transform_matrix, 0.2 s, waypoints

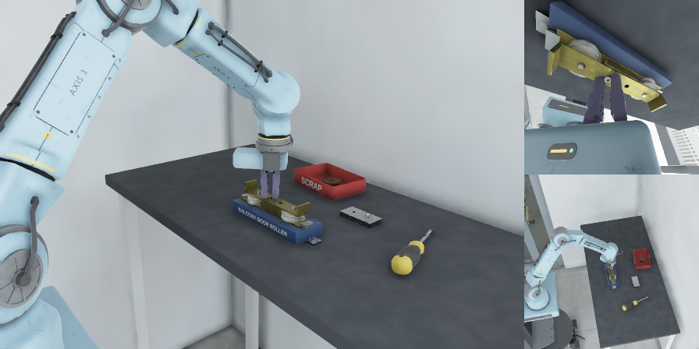R 588 91 63, -1 0 -100, 70 -72 -1, 10. Base. Camera 9 -577 412, 60 73 -33, 77 -63 1
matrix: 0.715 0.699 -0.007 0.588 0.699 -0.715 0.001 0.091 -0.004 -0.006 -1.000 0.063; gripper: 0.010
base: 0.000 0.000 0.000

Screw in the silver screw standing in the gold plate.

matrix: 0.955 0.298 -0.005 0.586 0.298 -0.955 0.004 0.089 -0.004 -0.006 -1.000 0.061; gripper: 0.007
